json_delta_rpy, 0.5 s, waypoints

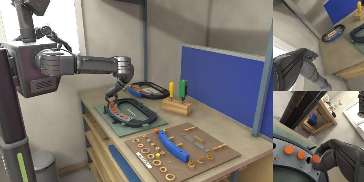R 483 -14 81, 12 16 -98, -78 62 1, 22, tips 12 21 104, 20 54 105, 5 55 105, -9 36 47, -19 35 43. L 383 402 367, 0 0 -100, -100 0 0, 81, tips 13 10 103, 18 -89 104, 3 -90 105, -11 -90 102, -24 -88 86. Base. Camera -247 -1087 609, 62 71 -33, 74 -67 -2

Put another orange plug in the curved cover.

{"right": {"position": {"x": 0.1, "y": 0.5, "z": -4.9}, "rotation": {"roll": 0.5, "pitch": -0.7, "yaw": 1.4}, "grip": 0.09, "thumb": {"thumb_x": 1.0, "thumb_y": 8.0, "thumb_z": -1.0}, "index": {"index_x": -1.0, "index_y": -3.0, "index_z": -1.0}, "middle": {"middle_x": 0.0, "middle_y": -4.0, "middle_z": -1.0}, "ring": {"ring_x": -0.4, "ring_y": -0.5, "ring_z": 0.2}, "little": {"little_x": 1.0, "little_y": 0.0, "little_z": 1.0}}, "left": {"position": {"x": -0.1, "y": -0.6, "z": 0.2}}}
